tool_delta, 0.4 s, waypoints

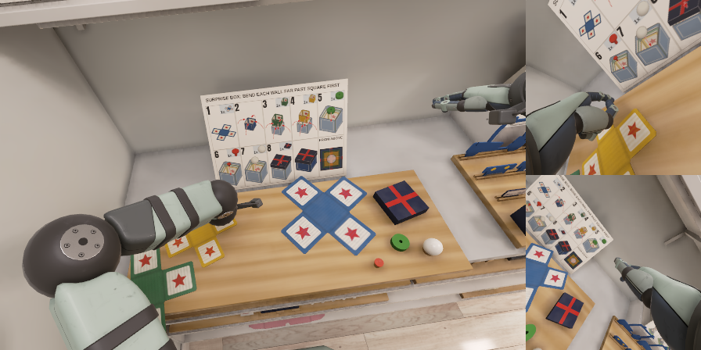R 340 354 358, 0 100 0, -12 0 99, 14, tips 48 83 68, 23 115 88, 4 104 102, -14 106 94. L -146 644 371, 0 100 1, 49 1 -87, 0, tips 28 -65 79, 24 -92 102, 4 -34 53, -9 -32 50. Base. Camera 715, -4 79 61, 100 5 0

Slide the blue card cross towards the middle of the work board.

R500500500500500500486t480485511i501479513m501429455r505424459 Lt500500500i500500501m500500500r500501500
